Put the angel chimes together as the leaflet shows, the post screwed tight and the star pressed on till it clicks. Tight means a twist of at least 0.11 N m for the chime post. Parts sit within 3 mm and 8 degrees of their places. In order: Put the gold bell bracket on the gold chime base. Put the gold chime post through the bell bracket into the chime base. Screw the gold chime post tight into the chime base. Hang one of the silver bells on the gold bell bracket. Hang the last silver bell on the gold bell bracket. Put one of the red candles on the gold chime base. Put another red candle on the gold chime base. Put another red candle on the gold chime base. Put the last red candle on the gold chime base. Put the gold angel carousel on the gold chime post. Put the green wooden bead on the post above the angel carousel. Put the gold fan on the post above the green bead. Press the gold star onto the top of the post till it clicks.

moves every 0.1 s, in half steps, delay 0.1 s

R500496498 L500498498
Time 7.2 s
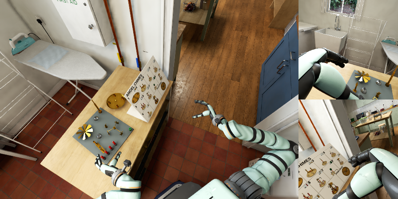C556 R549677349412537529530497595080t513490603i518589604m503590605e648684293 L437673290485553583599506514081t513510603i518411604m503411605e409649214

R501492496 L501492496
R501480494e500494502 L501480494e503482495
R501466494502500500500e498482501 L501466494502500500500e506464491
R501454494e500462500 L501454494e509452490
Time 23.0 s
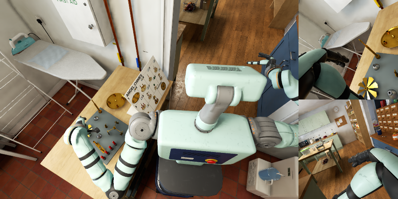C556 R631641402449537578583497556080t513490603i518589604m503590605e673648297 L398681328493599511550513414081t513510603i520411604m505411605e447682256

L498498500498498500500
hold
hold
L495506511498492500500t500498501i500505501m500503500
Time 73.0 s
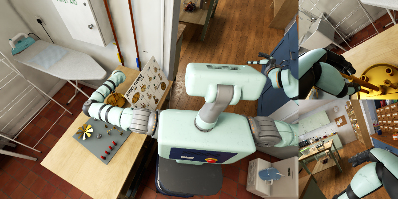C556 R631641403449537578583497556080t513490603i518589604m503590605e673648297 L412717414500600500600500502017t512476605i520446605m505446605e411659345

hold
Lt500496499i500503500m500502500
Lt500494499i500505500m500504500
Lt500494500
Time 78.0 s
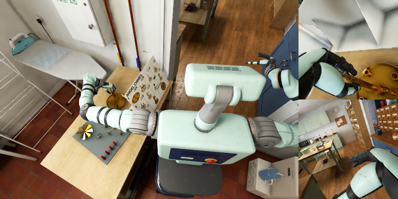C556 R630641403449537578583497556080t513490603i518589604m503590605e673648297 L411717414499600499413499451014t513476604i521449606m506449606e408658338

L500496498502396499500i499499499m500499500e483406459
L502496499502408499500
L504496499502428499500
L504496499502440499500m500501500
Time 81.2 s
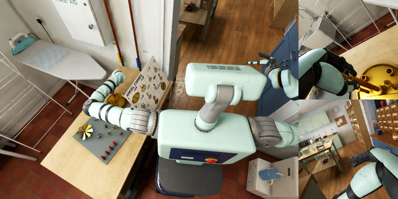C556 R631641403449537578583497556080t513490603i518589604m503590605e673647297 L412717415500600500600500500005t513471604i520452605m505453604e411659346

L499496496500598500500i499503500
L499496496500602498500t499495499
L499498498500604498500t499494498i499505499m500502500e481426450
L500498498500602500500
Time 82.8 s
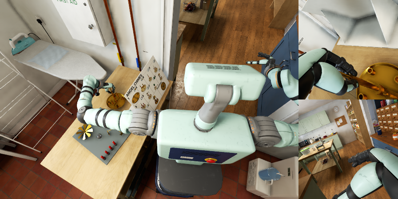C556 R630641403449537578583497556080t513490603i518589604m503590605e673647297 L411717415501600500412501453004t512470604i520452605m506453605e407658335

L501496496500602502500
L501496496499602504500
L499496496499602504500
L499496496499598504500
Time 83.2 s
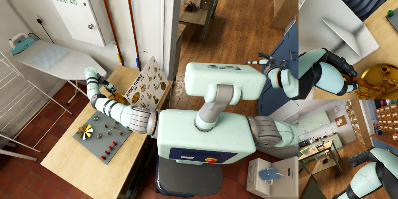C556 R630641403449537578583497556080t513490603i518589604m503590605e673647297 L412717415502600501404501528005t512471604i520453605m506453605e418662357

L499494496499568504500
hold
L497496495499504504500
hold
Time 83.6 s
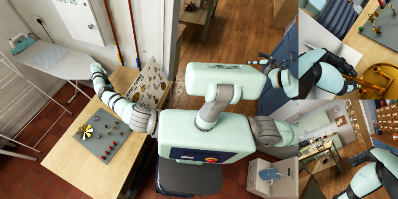C556 R630641403449537578583497556080t513490603i518589604m503590605e673647297 L412717415501600501423501564005t512471604i520453605m506454605e426661368

hold
L499496496498456501500t501494498m500502499
L499496496498414501500t500497500i500501500m500501500e449500438
L497496495500400500500t501500500i500499500m500499500
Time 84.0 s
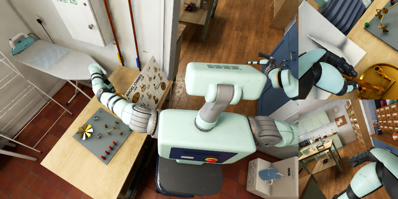C556 R631641403449537578583497556080t513490603i518589604m503590605e673647297 L412717415500600500411500545005t511471604i520454605m506453605e424661366

L499496494500398500500t501501500i500498500m500499500
L499496496500398500500t501502500i500498500m500498500
L499498498502396499500t501502500i500497500m500498500
L499498498502396499500t500504500i500495500m500496499
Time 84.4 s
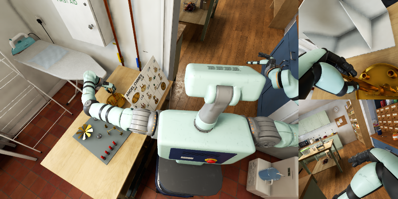C556 R630641403449537578583497556080t513490603i518589604m503590605e673648297 L411717414500600499404499471009t512473605i520452605m506450606e411660347

L501496496502398500500t501503500i500495500m500495499
L501496496502398500500m499495499e477422443
L502496499502402499500m500498500
L502496499502418499500
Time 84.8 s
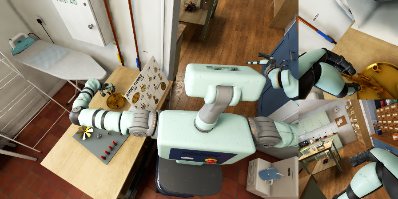C556 R630641403449537578583497556080t513490603i518589604m503590605e673647297 L411717414499600499451498413017t512476605i520447605m505445605e404648330

L502498499502434500500
L503498497502444500500
L503496497500444498500
L500496498500436498500e498510493
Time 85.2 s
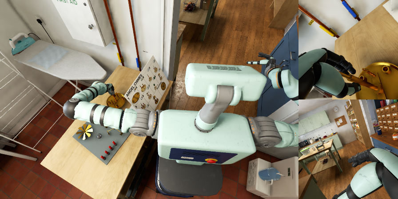C556 R631641403449537578583497556080t513490603i518589604m503590605e673647297 L412717414500600499499499400017t513476605i520446605m506446605e405633331

L498496500502430500500
L498494500501420502500
L500494500501408502500
L500496502501402502500
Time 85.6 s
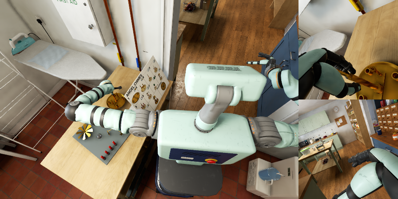C556 R630641403449537578583497556080t513490603i518589604m503590605e673647297 L411717414501600500553499415017t513476605i520446605m506446605e404638330

L500496500500400500500
L500496500500398500500
L502498499498398501500
L502498499498422501500
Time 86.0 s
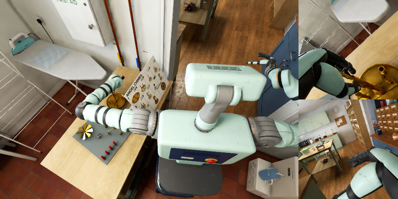C556 R630641403449537578583497556080t513490603i518589604m503590605e673647297 L411717414501600501597499475017t513476605i520446605m506446605e407652338

L502498499498464501500
hold
hold
L501496496
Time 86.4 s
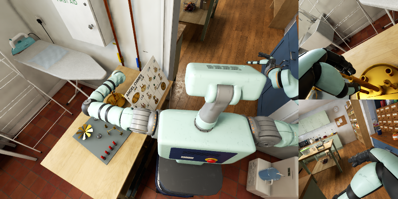C556 R631641403449537578583497556080t513490603i518589604m503590605e673647297 L411717414500600500600500501017t513476605i520446605m506446605e410657345

Lt500494500i500505500m500504500
hold
Lt500494500i500505500m500505500
Li500505500m499505500
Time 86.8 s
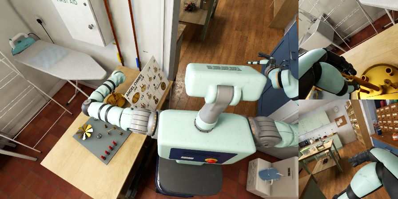C556 R631641403449537578583497556080t513490603i518589604m503590605e673647297 L412717414500600500600500500010t513472605i520450605m506449605e410657346

Lt500500499i500505500m499505500
Li499501499m500505500
Li499500499m500505500
Lt500498500i499503500m500500499
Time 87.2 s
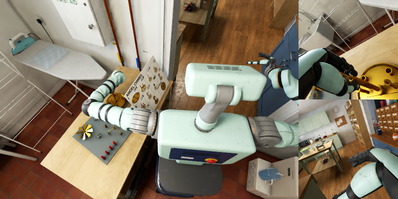C556 R631641403449537578583497556080t513490603i518589604m503590605e673647297 L411717414500600500600500500007t512472604i520452606m505454605e410657346

Lt501493499i499505499m500501499
Lm500500499
L500498498500522500500i499505498m500502499
L500498498500562500500
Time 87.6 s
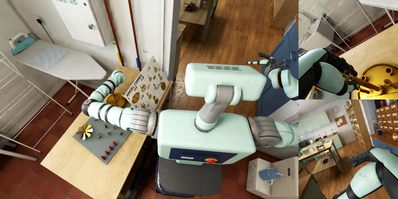C556 R631641403449537578583497556080t513490603i518589604m503590605e673647297 L411717414500600500600500498005t512471605i520453606m505454605e410657346

L499498496500592500500
L499498496500602500500t500493498
L501498496500604500500i499506498
L501498496500604498500t499492497m500502499e489420460
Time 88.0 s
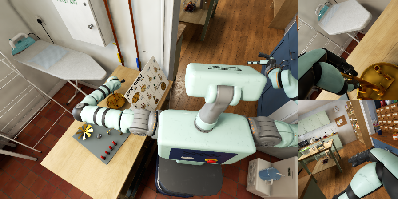C556 R630641403449537578583497556080t513490603i518589604m503590605e673647297 L411717414500600499577500436004t514470605i520452606m505454605e406649335

L501498496500596498500t499493498
L503498497500582498500
L503498497500572498500
L503498497500564498500
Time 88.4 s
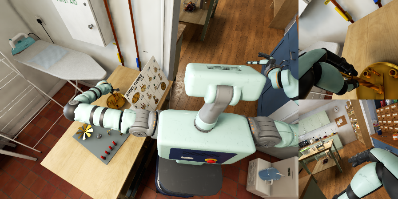C556 R630641403449537578583497556080t513490603i518589604m503590605e673647297 L411717414500600499519499402004t513469604i521452606m505453605e404636330

L501498496500558500500
L502498499500556500500
Re500498500 L502498499500556498500e494560484
L501496496500572498500
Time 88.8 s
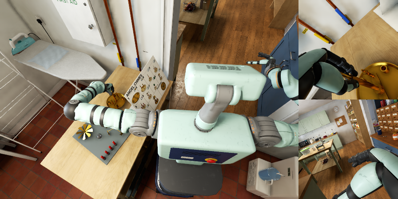C556 R630641403449537578583497556080t513490603i518589604m503590605e673647297 L411717415499600499475499403004t512470604i521453606m505453605e405635330

L501496496500590498500
L503498497500600498500
L503498497500602500500
L503496497500602502500
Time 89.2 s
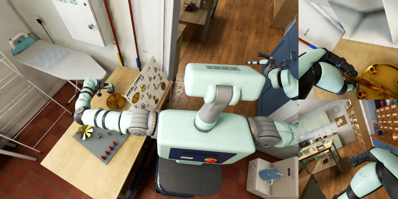C556 R630641403449537578583497556080t513490603i518589604m503590605e673647297 L411717415501600500420501441004t512469604i521453606m505453605e406654333

L501496496500602502500
L501496496500602502500
L501496496500602502500
L499496496499602504500
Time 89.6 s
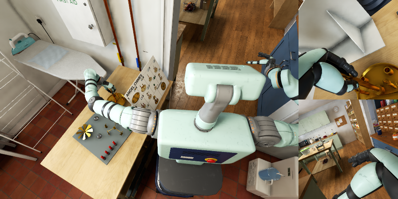C556 R630641403449537578583497556080t513490603i518589604m503590605e673647297 L412717415501600501401501514004t512470605i521454606m505453605e415662353

L499496496499600504500
L499496496499566504500
L499496496497526503500
hold
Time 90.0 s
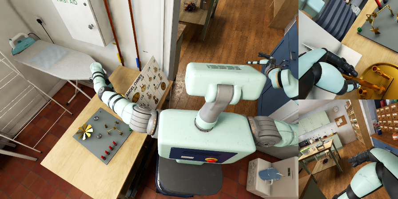C556 R631641403449537578583497556080t513490603i518589604m503590605e673647297 L412717415501600501426500567004t513471605i521454606m505454605e426661368

L497496495500500502500t500494498i499504499m500502499
hold
L499496496500496502500i499504499
L499496496500464502500t500498499i499502499m500501499
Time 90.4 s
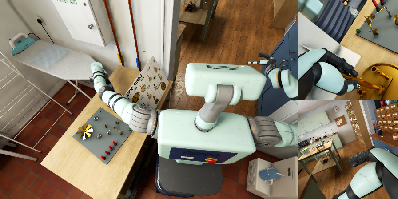C556 R631641403449537578583497556080t513490603i518589604m503590605e673647297 L412717415501600500426500568004t513471605i521454606m505454605e427661369

L499496496500422500500t500501500i500500499m500499500e457498448
L497496495500400500500i500498500
L498496493500396500500t501501500i500497500m500498500
L499496496500396498500t501502500i500497500m500498500
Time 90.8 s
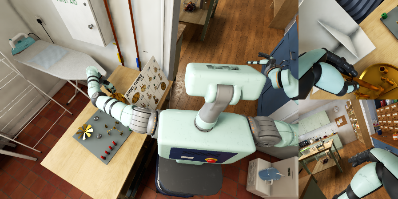C556 R630641403449537578583497556080t513490603i518589604m503590605e673647297 L412717414500600499401500517007t512472605i521453606m505452605e419661359

L500496498502396499500t500504500i500495500m500496500
L500496498502394500500i500494500m500495500
L500496498502394499500t500502500i499495500m500495500e464442411
L500496498502396499500m500497500
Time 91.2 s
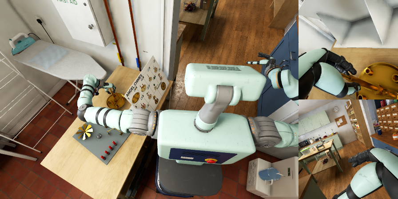C556 R630641403449537578583497556080t513490603i518589604m503590605e673647297 L411717414499600499419499442016t512476605i521447605m506447605e407656338

L503498497502396500500i499499500m500499500
L504496499502412499500
L502496499502434499500m500501500
L502496499502444500500
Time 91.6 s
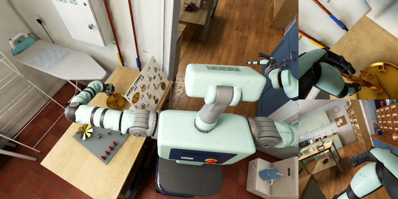C556 R630641403449537578583497556080t513490603i518589604m503590605e673647297 L411717414500600499475499403018t513476605i520445605m506445605e404639329

L502496499502446499500
L502496499500442498500
L500496498500434500500e497522497
L498496500501426502500
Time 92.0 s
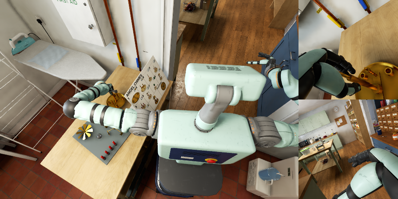C556 R630641403449537578583497556080t513490603i518589604m503590605e673647297 L412717414501600499518499402017t513476605i520445605m506446605e405632331

L498494500501414502500
L500496502502402500500
L500496502502396500500
L500496500500396502500
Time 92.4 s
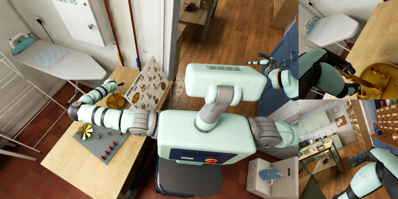C556 R630641403449537578583497556080t513490603i518589604m503590605e673647297 L411717414501600501576499435017t513476605i520445605m506446605e405642333

L500498498498396501500
L502498499498404501500
L504496499498442501500
L502496499498480501500
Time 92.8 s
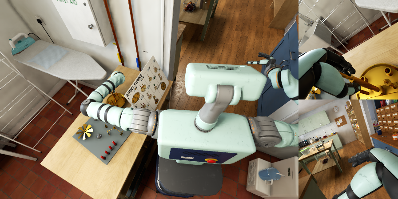C556 R630641403449537578583497556080t513490603i518589604m503590605e673647297 L411717415500600501600500501017t513476605i520445605m506446605e410656344

hold
hold
L501498496
hold
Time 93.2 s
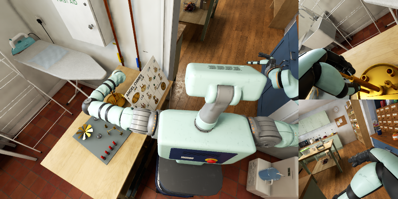C556 R631641403449537578583497556080t513490603i518589604m503590605e673647297 L411717414500600500600500504017t513476605i520445605m506446605e411657347

Lt500495500i500505500m500505500
hold
Lt500495500i500506500m500505500
Lt500495500i500506500m500505500
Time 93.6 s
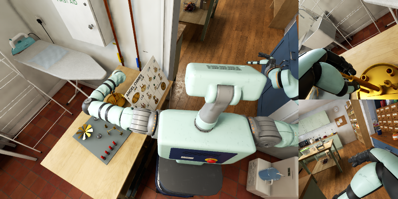C556 R631641403449537578583497556080t513490603i518589604m503590605e673647297 L412717414500600500600500504010t513472605i520449606m506450605e411657347

Lt500500499i500506500m500505500
Li500501500m500505500
Lt500497499i500503499m500501499
Lt501491498i499504498m500502498
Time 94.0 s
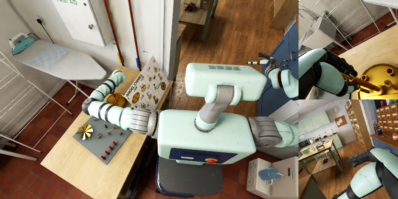C556 R630641403449537578583497556080t513490603i518589604m503590605e673647297 L411717414500600500600500504007t513473604i520452606m506454606e411657347

Lt501490498i499505498
Lt501492498i499504499
L500498498500522500500
L499498498500564498500
L499498498500592498500
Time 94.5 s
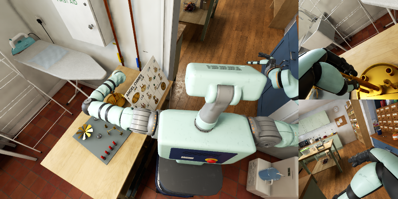C556 R631641403449537578583497556080t513490603i518589604m503590605e673647297 L412717414500600500600500498005t513471604i520453606m506454605e410656345

L499498498502602500500i499505498e475438442
L500498498502604500500t499492498i499506498
L500498498500604500500t498491498
L502498499500596498500t497492498
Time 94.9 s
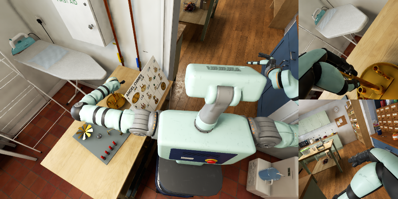C556 R630641403449537578583497556080t513490603i518589604m503590605e673647297 L411717414500600500573500432004t515470604i521452606m506455604e405644333

L502498499500584498500i498508497
L503498497499576498500m500501500
L503496497500568500500
L502496499502560500500
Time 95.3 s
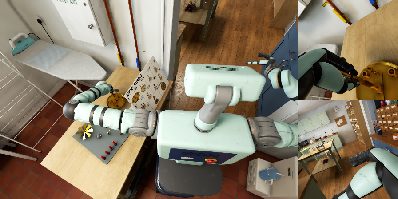C556 R630641403449537578583497556080t513490603i518589604m503590605e673647297 L411717414501600499515499401002t514468604i521451606m505456604e405633330

L504496501500556500500
L504496499500558500500t497497499i498507498m500497502e493558486
L502496499500576500500t497495498i497508497
L502496499500594500500t497494498i497509497m501495502
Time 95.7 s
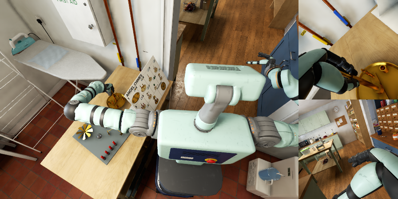C556 R630641403449537578583497556080t513490603i518589604m503590605e673647297 L411717414500600499471499404001t514469605i521451606m505458603e404638329

L504496499502602499500t499494498i498509497
L505496497500604500500t500494498m501496502
L505496497500604502500i498509497
L503496497500604502500i497509497
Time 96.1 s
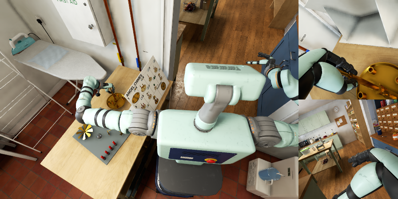C556 R630641403449537578583497556080t513490603i518589604m503590605e673647297 L411717415501600500415501448001t512468604i521450607m505458603e407657337

L503496495500604502500
L501496494499604504500
L499494494499604506500
L499494494499596506500
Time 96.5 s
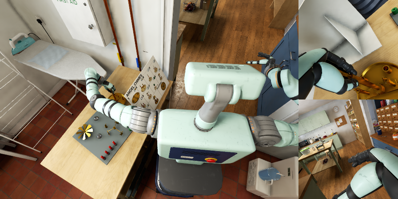C556 R630641403449537578583497556080t513490603i518589604m503590605e673647297 L412718415502600501403502523001t513468604i520450607m505459603e419661358

L498494493497560503500
L498496493497522503500
L496496493
Lt498494498i498510496m500494502
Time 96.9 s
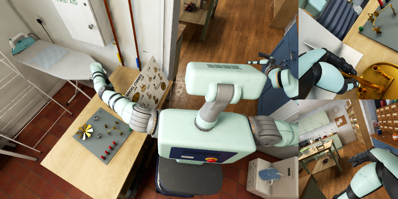C556 R631641403449537578583497556080t513490603i518589604m503590605e673647297 L412717415502600500424501565001t514469604i520450607m505459603e426660369

hold
L498496493499492504500t498495499i499507498m500496502
L497496495499456504500t499498500i500502500m500498501
L498496493500416502500t501500500i500499501m500499501e447500438
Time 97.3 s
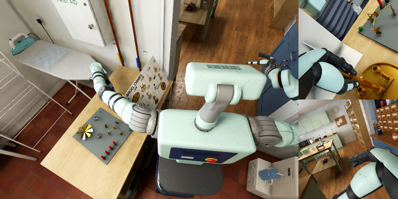C556 R631641403449537578583497556080t513490603i518589604m503590605e673647297 L412717415501600500422501563002t513469604i520451606m505459603e426660368

L496496491500398500500t501501500i500498500m500499500
L496496491500394500500t501502500i499497500m500498500e440506401
L496496493500394500500t501502500m501497500e447500396
L498496493500394500500t501505499i500494499m501492500
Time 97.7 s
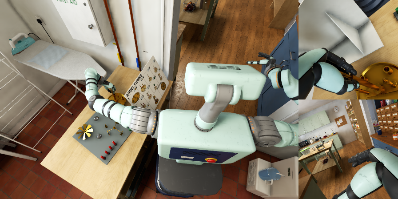C556 R630641403449537578583497556080t513490603i518589604m503590605e673647297 L412717415500600500400500499006t513471605i520449607m505457604e414661351

L499496494500394500500t500511499i500491499m501484500
L499496494500394500500t499511500i500491499m500480500e467442416
L501496496500394500500t499508500m500483500
L502498499502398500500m500495501
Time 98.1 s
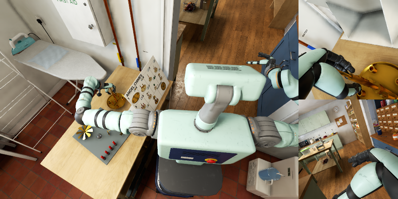C556 R630641403449537578583497556080t513490603i518589604m503590605e673647297 L411717414499600499431499427025t513479604i520441606m506442604e405653331

L502498500502414500500m500502501
L502498499502434499500
L503496497502442499500
L505496497500438500500i500501500
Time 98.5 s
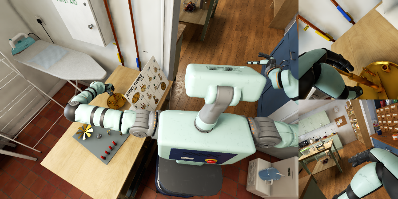C556 R631641403449537578583497556080t513490603i518589604m503590605e673647297 L411718414500600499489499401033t513483604i520438606m505437605e405635330

L502496499500424500500e496530493
L498494501504410501500
L496494501503402503500
L498496500501396502500
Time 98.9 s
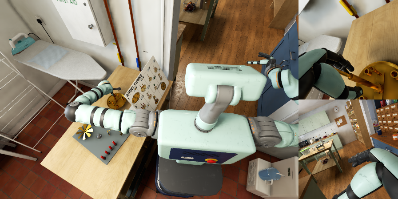C556 R630641403449537578583497556080t513490603i518589604m503590605e673647297 L412717414501600499544499410032t513483604i520439606m505438605e404639329

L500496500500394502500
L502496500500406500500
L504496499504442499500
L503496497511474497500
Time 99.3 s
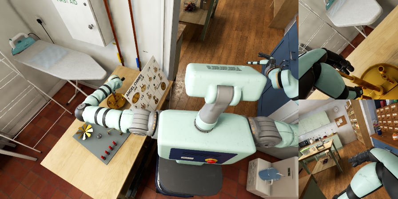C556 R630641403449537578583497556080t513490603i518589604m503590605e673647297 L411717414501600501594499465032t513483604i520439606m505438605e407654338

L500498492518486492500
L499496489525486490500
L499496489527484490500
L499498494530482489500
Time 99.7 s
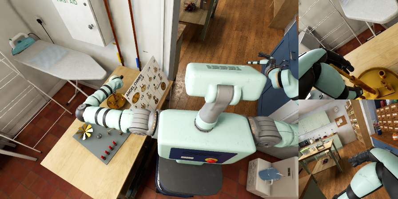C556 R631641403449537578583497556080t513490603i518589604m503590605e673647297 L411717414505599515598498480032t513483604i520439606m505438605e406654335

L501498494530482489500
L499504494527484490500
L501526496520490495500
L500550498511494497500e505538495
